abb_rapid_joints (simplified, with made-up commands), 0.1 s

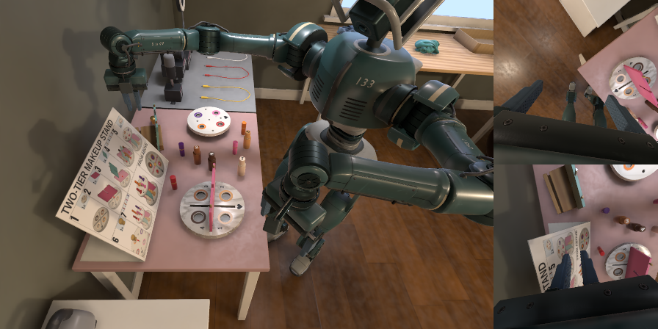R joints 90 46 -74 52 -101 103 124, 573 -433 295, -1 -1 -100, -88 48 0, 18. L joints 107 37 -99 86 -77 93 -132, 513 188 324, 0 0 -100, 0 -100 0, 110. Torso joints 443. Base. Camera 787 324 836, -48 -48 -74, -76 64 8
T_ROB_R: MoveAbsJ [89.7,45.8,-74.0,52.5,-100.7,102.8,123.9], v10, fine, tool0;
T_ROB_R: g_MoveTo 17.7;
T_ROB_L: MoveAbsJ [107.1,36.7,-98.5,85.6,-76.6,93.0,-131.7], v10, fine, tool0;
T_ROB_L: g_MoveTo 110.0;
Set_torso [442.8];
Set_base [0.0,0.0,0.0];

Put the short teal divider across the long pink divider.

T_ROB_R: MoveAbsJ [89.7,45.7,-74.1,52.4,-100.8,102.8,123.9], v150, fine, tool0;
T_ROB_L: MoveAbsJ [107.1,36.8,-98.5,85.7,-76.6,92.9,-131.8], v100, fine, tool0;
Set_base [-0.4,1.0,-1.4];
